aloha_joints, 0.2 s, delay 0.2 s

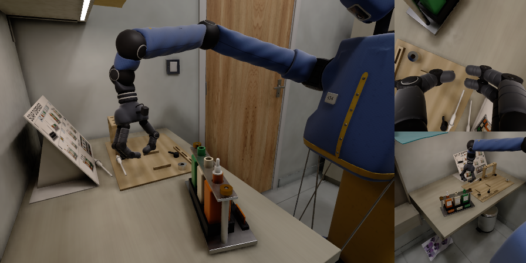R joints 110 13 -115 70 -71 39 111, 896 13 106, -15 21 -97, 79 61 1, 18, tips 0 -21 158, 15 19 160, -15 19 160. Torso joints 557. Base. Camera 826 676 401, -17 -93 -31, -98 18 0
[1.919, 0.225, -2.004, 1.221, -1.247, 0.675, 1.941, 0.12, 0.000, -0.021, 0.158, 0.015, 0.019, 0.160, -0.015, 0.019, 0.160, 0.557, 0.000, 0.000, 0.000]

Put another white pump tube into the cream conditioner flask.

[1.908, 0.203, -2.100, 1.123, -1.280, 0.542, 2.038, 0.12, 0.000, -0.022, 0.158, 0.015, 0.020, 0.160, -0.015, 0.019, 0.160, 0.557, 0.000, 0.000, 0.000]
